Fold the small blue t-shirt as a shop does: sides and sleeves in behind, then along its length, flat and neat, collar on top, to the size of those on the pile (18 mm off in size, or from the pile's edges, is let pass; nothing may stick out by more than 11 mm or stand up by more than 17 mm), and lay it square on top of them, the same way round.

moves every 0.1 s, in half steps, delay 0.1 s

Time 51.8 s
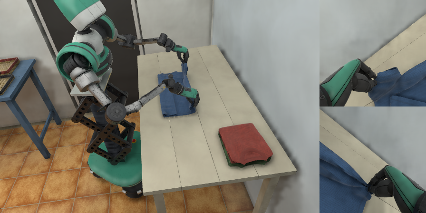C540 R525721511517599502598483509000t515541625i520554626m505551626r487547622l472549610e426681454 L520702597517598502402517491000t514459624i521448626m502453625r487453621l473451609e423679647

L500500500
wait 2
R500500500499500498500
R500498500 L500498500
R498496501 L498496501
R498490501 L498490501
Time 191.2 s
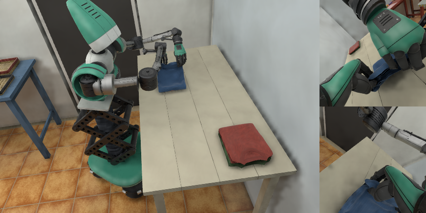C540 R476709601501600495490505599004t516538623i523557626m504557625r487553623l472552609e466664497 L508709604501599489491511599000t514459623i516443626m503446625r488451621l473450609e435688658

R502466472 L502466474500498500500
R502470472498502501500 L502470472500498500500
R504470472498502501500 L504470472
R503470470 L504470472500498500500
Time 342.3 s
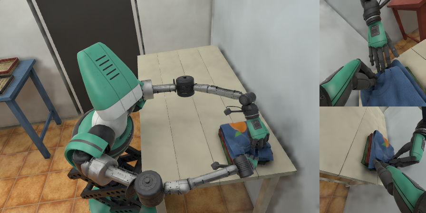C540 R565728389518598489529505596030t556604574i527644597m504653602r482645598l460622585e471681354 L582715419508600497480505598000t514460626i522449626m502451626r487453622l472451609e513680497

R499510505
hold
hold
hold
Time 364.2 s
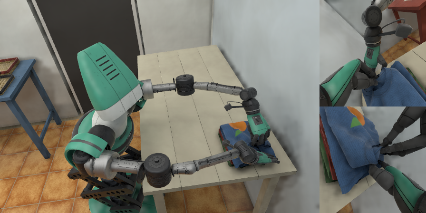C540 R581731398509598481578505562044t556589574i527644597m504653602r482646597l460623585e478680371 L583709420508600497480505598000t515460626i523449626m503450627r487453622l472451609e513678497

R499498498
R501496495
R503490489
R501486483t501500501
R500484477t502500502
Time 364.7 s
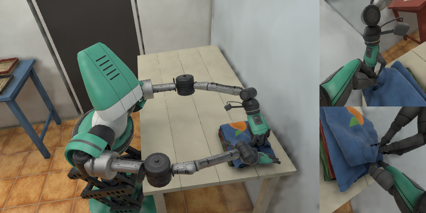C540 R582730396509598481578505562044t554589572i527644597m504653602r482646597l460622585e478680371 L583709420508600497480505598000t515460626i523449626m503450627r487453622l472451609e513678497

R499484475500498500500t502500501
R495484477t499500499
R494482478501496502500
R492484479501496502500
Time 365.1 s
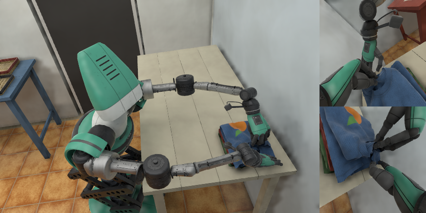C540 R581727391509598481577505563044t555589573i527644597m504653602r482646597l460622585e478679369 L583709420508600497480505598000t515460626i523449626m503450627r487453622l472451609e513678497

R489486481501496502500
R486486481501496502500t501500501e489486474
R481486481503496501500t502500501
R480486482503496501500
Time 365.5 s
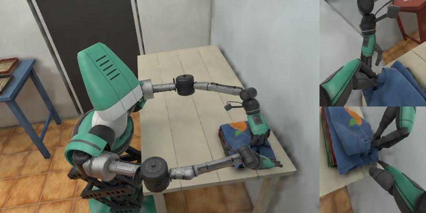C540 R579724387509598482575505566044t555589573i527644597m504653602r482646597l460622585e476677365 L583709420508600497480505598000t515460626i523449626m503450627r487453622l472451609e513678497

R479488485501496502500t499500499
R476490487501496502500
R475490490
R476492491501498502500t500500501
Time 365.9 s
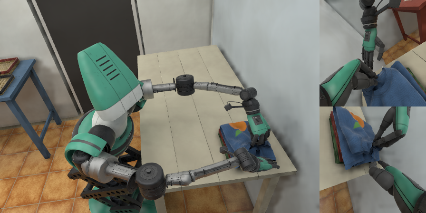C540 R574722384509598483573505568044t554589572i527644597m504653602r482646597l460622585e473675357 L583709420508600497480505598000t515460626i523449626m503450627r487453622l472451609e513678497

R481494495501498502500t501500501
R486496497t502500501
hold
Rt499500499
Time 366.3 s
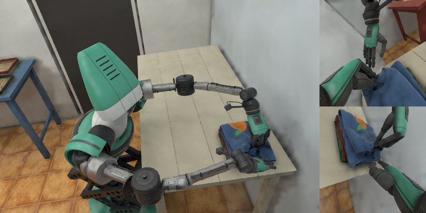C540 R571721383509598484573505569044t556589573i527644597m504653602r482646597l460622585e470674352 L583709420508600497480505598000t515460626i523449626m503450627r487453622l472451609e513678497

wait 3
Rt501500501
Rt502500502
Rt502500501
Rt499500499
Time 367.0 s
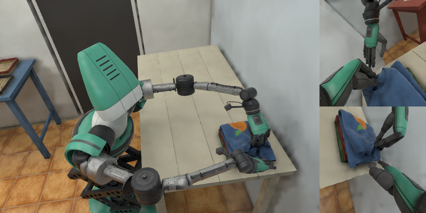C540 R571721383508598484573505569044t554589573i527644597m504653602r482646597l460622585e470674352 L583709420508600497480505598000t515460626i523449626m503450627r487453622l472451609e513678497

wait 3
Rt501500501
Rt502500501
hold
Rt499500499
hold
hold
Rt500500501
Rt501500501
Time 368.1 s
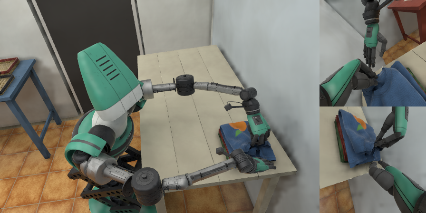C540 R571721383508598484573505569044t555589573i527644597m504653602r482646597l460622585e470674352 L583709420508600497480505598000t515460626i523449626m503450627r487453622l472451609e513678497

Rt502500501
hold
Rt499500499
Rt498500499
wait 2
Rt501500501
Rt502500501
hold
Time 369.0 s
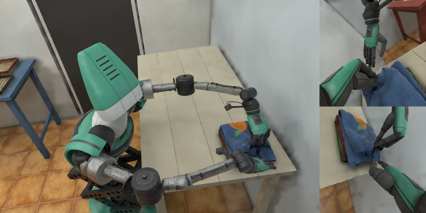C540 R571721383508598484573505569044t555589573i527644597m504653602r482646597l460622585e470674352 L583709420508600497480505598000t515460626i523449626m503450627r487453622l472451609e513678497

Rt499500499
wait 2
Rt500499500
Rt501500501
Rt502500502
Rt501500501
Rt499500499
Rt498500499
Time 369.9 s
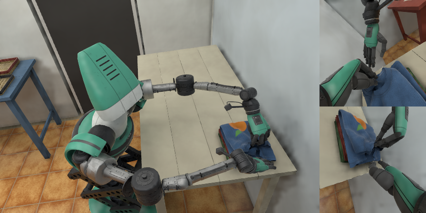C540 R571721383508598484573505569044t555589573i527644597m504653602r482646597l460622585e470674352 L583709420508600497480505598000t515460626i523449626m503450627r487453622l472451609e513678497

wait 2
Rt501500501
Rt502500501
R500500500500498500500
Rt499500499 L499498503
R498500501502496499500
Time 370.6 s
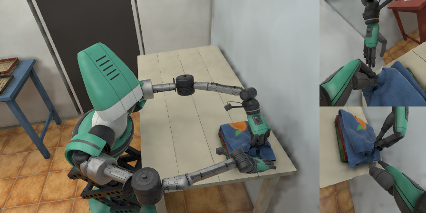C540 R571721383508598484572505569044t556589574i527644597m504653602r482646597l460622585e470674352 L583709420508600497480505598000t515460626i523449626m503450627r487453622l472451609e513678497

R497502499502494499500 L499496505
R497504499502492499500 L499494505
R497506499503488501500t501500501 L499494505
R497506499504486500500t502500501 L499496505
